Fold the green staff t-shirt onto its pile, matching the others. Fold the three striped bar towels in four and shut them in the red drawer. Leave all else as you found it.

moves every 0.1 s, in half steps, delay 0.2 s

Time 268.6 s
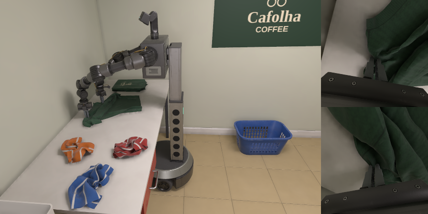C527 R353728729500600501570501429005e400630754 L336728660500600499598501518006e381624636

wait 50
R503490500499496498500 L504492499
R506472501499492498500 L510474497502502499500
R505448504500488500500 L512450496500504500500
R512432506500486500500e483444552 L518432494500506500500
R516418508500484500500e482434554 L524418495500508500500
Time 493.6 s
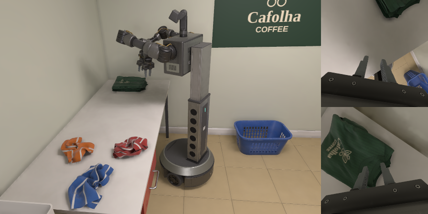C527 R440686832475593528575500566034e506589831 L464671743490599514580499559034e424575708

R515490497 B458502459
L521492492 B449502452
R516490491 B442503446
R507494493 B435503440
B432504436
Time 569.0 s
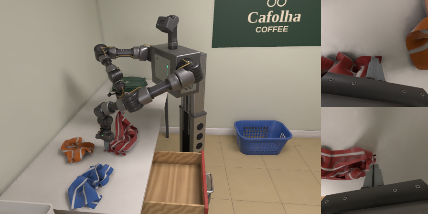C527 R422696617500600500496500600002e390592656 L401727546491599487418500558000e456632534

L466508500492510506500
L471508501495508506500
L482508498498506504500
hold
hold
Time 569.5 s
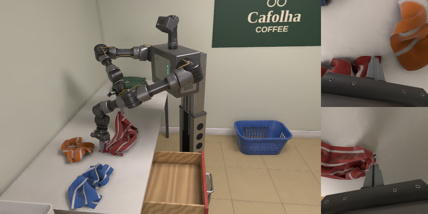C527 R422696617500600500496500600002e390592656 L393727546486597482423500564000e455632543

hold
hold
hold
L500496500502490499500
L502486499505482497520
L502482499507476495500
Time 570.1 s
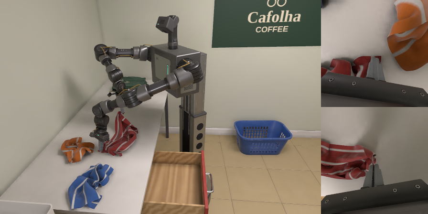C527 R422696617500600500496500600002e390592656 L392727546487598482421500562000e454632544

L503484498509476496536
L508490497509478496500
L509496496508480497529
L510500497505486497500
L510504497
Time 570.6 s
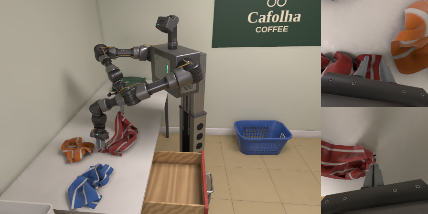C527 R422696617500600500496500600002e390592656 L394724545493599487412500547045e454631548

L506506498
L503508498
L500508500
L501510502
L501512502
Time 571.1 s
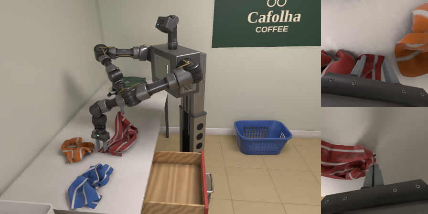C527 R422696617500600500496500600002e390592656 L395725544494599488410500544045e454632548

L502514499
L500510500
L498506501
L500506500
hold
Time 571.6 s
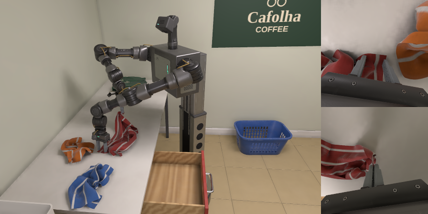C527 R422696617500600500496500600002e390592656 L395728545494599488411500545045e454634553

hold
hold
L500506500500500500495
hold
hold
hold
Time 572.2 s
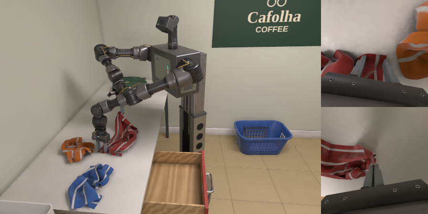C527 R422696617500600500496500600002e390592656 L395728545494599488411500545040e455634554

L500506500500500500496
hold
hold
hold
L500506500500500500496
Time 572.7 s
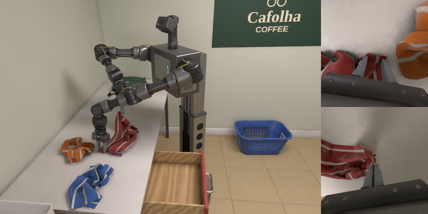C527 R422696617500600500496500600002e390592656 L395728545494599487411500545037e455634554

hold
hold
hold
L500506500500500500495
hold
hold
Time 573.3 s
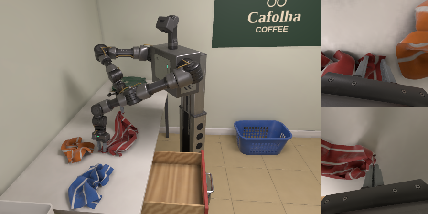C527 R422696617500600500496500600002e390592656 L395728545494599487411500545028e455634555

L502506499
L502506499502500499496
hold
L502506499500500500500
hold
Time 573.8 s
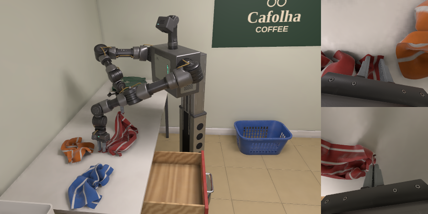C527 R422696617500600500496500600002e390592656 L395728545494599488411500545024e455634555

L502506499500500500495
hold
hold
hold
L502506499500500500496
hold
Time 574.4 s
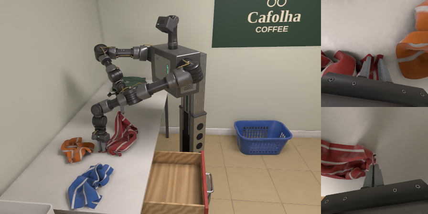C527 R422696617500600500496500600002e390592656 L395728545494599488411500545020e455634555

hold
hold
L502506499500500500495
hold
hold
hold
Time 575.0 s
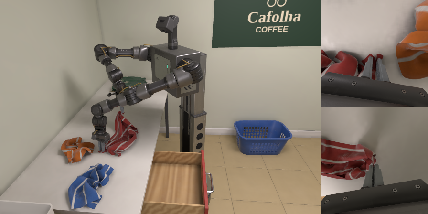C527 R422696617500600500496500600002e390592656 L395728545494599488411500545012e455634554

L502506499500500500497
hold
hold
hold
L502506499500500500497
hold
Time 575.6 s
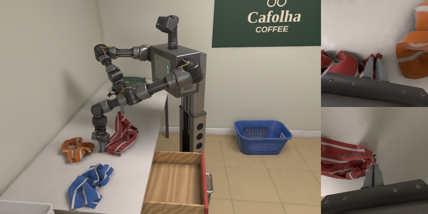C527 R422696617500600500496500600002e390592656 L395728545494599487411500545008e455634554

L502506499500500500503
hold
L502506499500500500495
hold
hold
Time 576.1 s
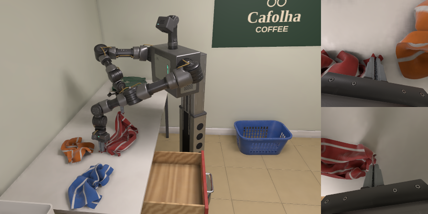C527 R422696617500600500496500600002e390592656 L395728545494599487411500545004e455634554

hold
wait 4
R497496500500494500500 L508496497502498499500e498490445
R496490501500490500500 L512480496502496499500
R494482499500484500500 L515458494501494502500
R494478499500478500500 L521444495500492500500
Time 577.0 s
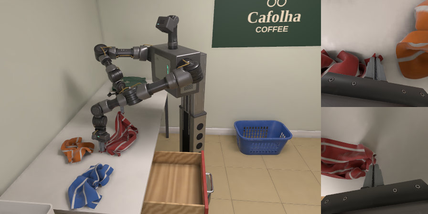C527 R421696617500600499494501600002e390591656 L396727545494599487410500544003e454632545

R494474502500474500500 L524436493500492500500
R493472505502472499500 L525436494502490499500e503458439
R491472504502472499500 L527440493502490499500e504452443
R491470501500472500500 L526444491502488499500e502450454
R493470500500472500500 L527448490502488499500e504454458
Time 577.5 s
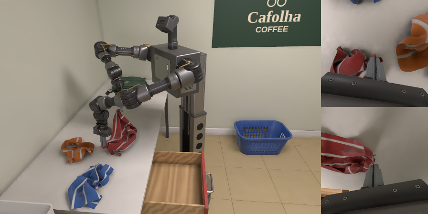C527 R420690617500600500474500596002e390586659 L401713543494599487408499538003e455623526

R493472500500472500500 L526450491502486499500e504454465
R493472500500472500500 L527454493503486498500e504456470
R492472499500472500500 L526456491503486498500e503454473
R492474499500472500500 L525458490502486499500e506452474
R492474499500472500500 L523458488502486499500e506454474
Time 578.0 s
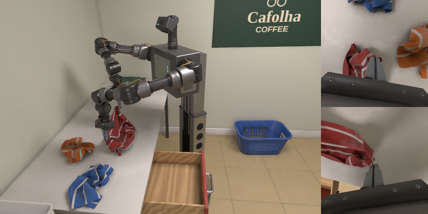C527 R417682617500600500449500586002e391579661 L408699541496599489404499527003e457611517

R490472497500472500500 L522458489503486498500e510456476
R492472499500470500500 L525460490503486498500e510454476
R490470497500472500500 L523458491502486499500e510448476
R493474500500472500500 L525464490502486499500e512448479
R492472499500472500500 L523462488503486500500e513448481
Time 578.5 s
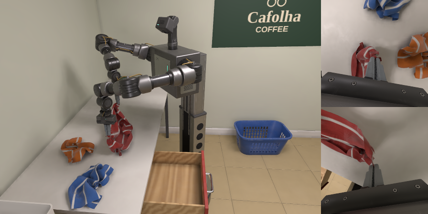C527 R415675617500600500431500573002e393574664 L413690538498599490401500516003e459599510

R492474499500472500500 L525462487503486498500e517450478
R490470497500472500500 L525458487503486498500e518448480
R492472496500472500500 L525460490502488499500e517448486
R492470496500472500500 L525460490503488500500e520448483
R492470496500472500500 L525460490503486500500e522454482
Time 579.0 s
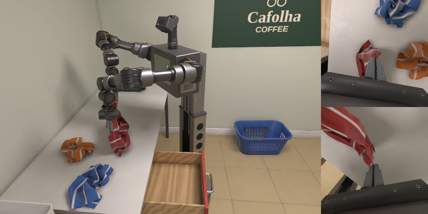C527 R413669616500600500416500554002e394568666 L419680535499600492400500504003e463586505

R493470497500472500500 L528458487502486499500e523456481
R492470496500470500500 L528456487502486499500e524452485
R490468497500472500500 L528456487502486499500e528456480
R490468497500472500500 L528456487503484500500e530464476
R492468496501472502500 L528456487503486500500
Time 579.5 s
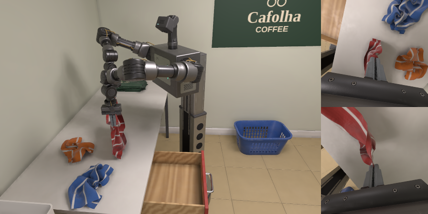C527 R411661615501600500405500531002e396563668 L425670533500600493400499493003e469574501

R494468495501472502500 L528456487503486500500
R493466493500472500500 L530456486503486500500e532462482
R493468493500472500500 L530456486502486499500e535452487
R492468496500472500500 L531454488502486499500e537454486
R492468496500472500500 L532454490503486500500e537466483
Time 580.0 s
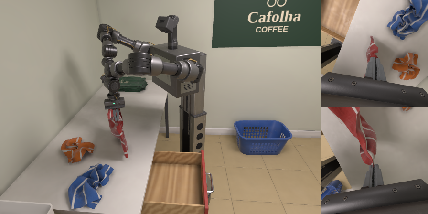C527 R409652614500600500400500505002e399557669 L433658529500600496402499479003e477565496

R491464494500472500500 L532454487503484500500
R491466491500472500500 L531456485503486500500
R491464491500470500500 L530454484502486499500
R491466491500470500500 L531456485502486499500e542462487
R493466493500472500500 L532454487503486500500e547454494
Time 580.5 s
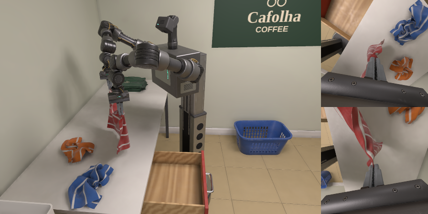C527 R406644612500600500402500480002e402552670 L441646525500600498406499467003e487558491

R493464493500474500500 L532454487503486500500e549458492
R495468493500474500500 L531458488503486500500
R494470492500478500500 L528464487502488499500
R495480493500482500500 L520474490502492499500
R495484496500488500500 L513480494502494499500
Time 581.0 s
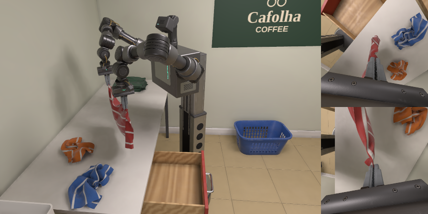C527 R405636611500600500408500460002e405547670 L448637523499600499410499457003e498549488

hold
hold
R500500500 L500500500
hold
hold
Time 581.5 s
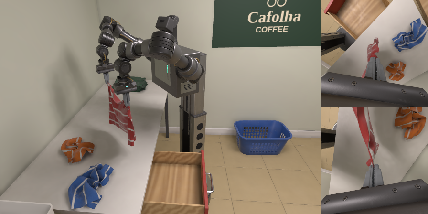C527 R404633610500600500411500454002e406546670 L450633521500600500411500454003e500548487

hold
hold
hold
hold
hold
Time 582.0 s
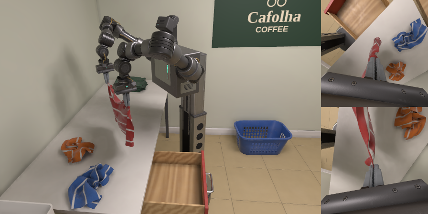C527 R404633610500600500411500454002e406546670 L450633521500600500411500454003e501548487

hold
hold
hold
hold
hold
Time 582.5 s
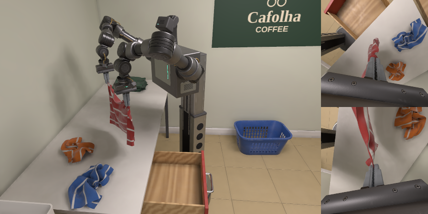C527 R404633610500600500411500454002e406546670 L450633521500600500411500454003e501548487

hold
hold
hold
hold
hold
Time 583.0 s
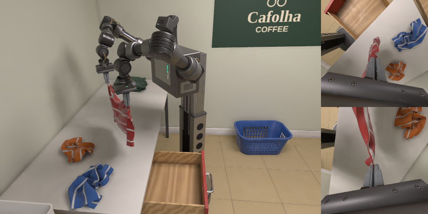C527 R404633610500600500411500454002e406546670 L450633521500600500411500454003e501548487

hold
hold
hold
hold
hold
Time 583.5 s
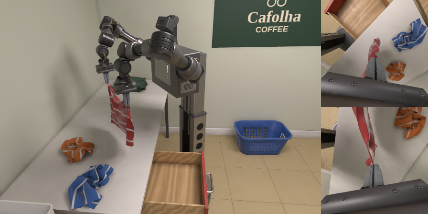C527 R404633610500600500411500454002e406546670 L450633521500600500411500454003e501548487

hold
hold
hold
hold
B495500495
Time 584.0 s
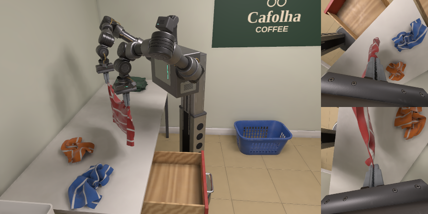C527 R404633610500600500411500454002e406546670 L450633521500600500411500454003e501548487

B486500488
B475500478
B465501470
R509496509 L509494509 B456502462
R506496508 B449502456
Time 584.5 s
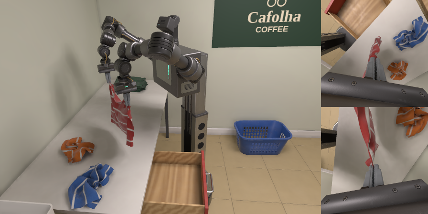C527 R409634617501600501409501458002e417546680 L452634527501600501409501458003e502548493

B443502453
B437503448
L502500499 B432504442
R506498501 B429504440
B428504441
